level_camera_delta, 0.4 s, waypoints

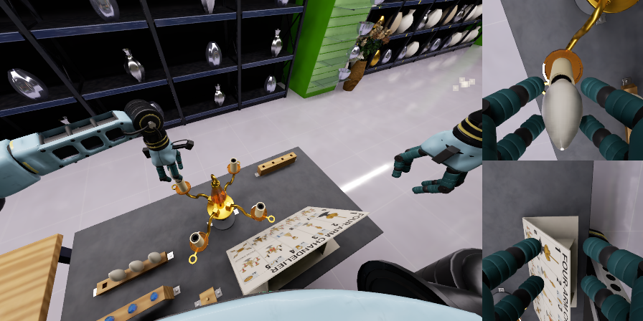R 423 336 223, 0 100 0, 44 0 -90, 33, tips 18 -25 131, 19 24 131, -19 24 131, -19 -24 131. L -227 452 324, 1 100 -1, 20 -1 -98, 28, tips 18 22 131, 19 -22 131, -19 -22 131, -19 23 131. Base. Head -10 50. Camera 736, 0 77 64, 100 0 0

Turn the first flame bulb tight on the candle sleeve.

R500500500500500500501t500500500i500501500m500500500r500500500 L500500500498382501499t500501500i500500500m500500500r500500500 B500500500
